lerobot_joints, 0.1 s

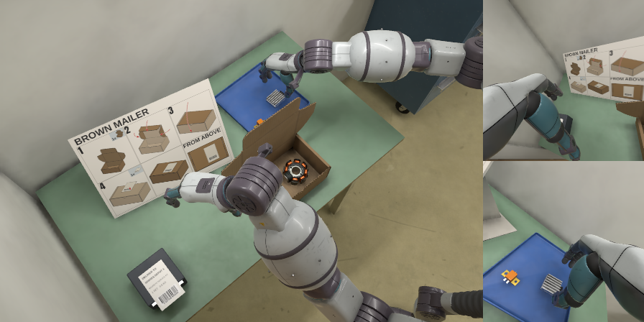R joints 55 61 -40 86 39 -65 50, 769 -575 96, 1 -1 -100, 87 -49 1, 74, tips 21 11 153, 29 105 155, 5 105 155. L joints 68 -9 -17 88 -5 -104 18, 831 -35 321, 0 0 -100, -100 0 0, 119, tips 21 13 152, 30 -130 154, 6 -130 154. Torso joints 519. Base. Camera 659 280 1245, 12 -43 -90, -97 -25 -1
{"right_j1.pos": 55.2, "right_j2.pos": 60.5, "right_j3.pos": -39.6, "right_j4.pos": 86.2, "right_j5.pos": 39.0, "right_j6.pos": -64.6, "right_j7.pos": 50.4, "right_grip.pos": 62, "right_thumb_x.pos": 21.3, "right_thumb_y.pos": 10.7, "right_thumb_z.pos": 153.0, "right_index_x.pos": 29.4, "right_index_y.pos": 105.1, "right_index_z.pos": 154.5, "right_middle_x.pos": 5.2, "right_middle_y.pos": 105.2, "right_middle_z.pos": 154.6, "left_j1.pos": 67.7, "left_j2.pos": -9.3, "left_j3.pos": -17.3, "left_j4.pos": 88.1, "left_j5.pos": -4.7, "left_j6.pos": -103.7, "left_j7.pos": 17.9, "left_grip.pos": 100, "left_thumb_x.pos": 21.4, "left_thumb_y.pos": 13.5, "left_thumb_z.pos": 151.9, "left_index_x.pos": 29.9, "left_index_y.pos": -129.6, "left_index_z.pos": 153.6, "left_middle_x.pos": 5.7, "left_middle_y.pos": -130.1, "left_middle_z.pos": 154.5, "t1.pos": 519.4, "forward.pos": 0.0, "left.pos": 0.0, "turn_left.pos": 0.0}

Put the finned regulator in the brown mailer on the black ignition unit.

{"right_j1.pos": 55.0, "right_j2.pos": 60.2, "right_j3.pos": -39.7, "right_j4.pos": 85.9, "right_j5.pos": 38.7, "right_j6.pos": -64.3, "right_j7.pos": 50.5, "right_grip.pos": 63, "right_thumb_x.pos": 20.9, "right_thumb_y.pos": 10.4, "right_thumb_z.pos": 153.0, "right_index_x.pos": 29.3, "right_index_y.pos": 105.3, "right_index_z.pos": 154.5, "right_middle_x.pos": 5.3, "right_middle_y.pos": 105.3, "right_middle_z.pos": 154.6, "left_j1.pos": 67.7, "left_j2.pos": -9.3, "left_j3.pos": -17.3, "left_j4.pos": 88.1, "left_j5.pos": -4.7, "left_j6.pos": -103.7, "left_j7.pos": 17.9, "left_grip.pos": 100, "left_thumb_x.pos": 21.4, "left_thumb_y.pos": 13.5, "left_thumb_z.pos": 151.9, "left_index_x.pos": 29.9, "left_index_y.pos": -129.6, "left_index_z.pos": 153.6, "left_middle_x.pos": 5.7, "left_middle_y.pos": -130.1, "left_middle_z.pos": 154.5, "t1.pos": 519.4, "forward.pos": 0.0, "left.pos": 0.0, "turn_left.pos": 0.0}
